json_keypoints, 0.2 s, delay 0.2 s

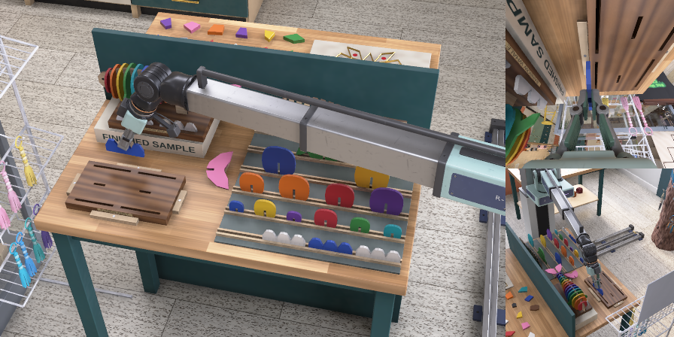R 1111 -208 100, 45 0 -89, 1 100 0, 5. Base. Camera 416 1062 1384, 20 -68 -70, -97 -25 -4
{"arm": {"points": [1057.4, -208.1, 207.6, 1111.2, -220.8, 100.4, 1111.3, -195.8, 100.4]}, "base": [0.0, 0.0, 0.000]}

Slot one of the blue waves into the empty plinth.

{"arm": {"points": [1092.9, -194.8, 173.1, 1148.5, -204.8, 66.8, 1148.6, -184.8, 66.8]}, "base": [0.0, 0.2, 0.000]}
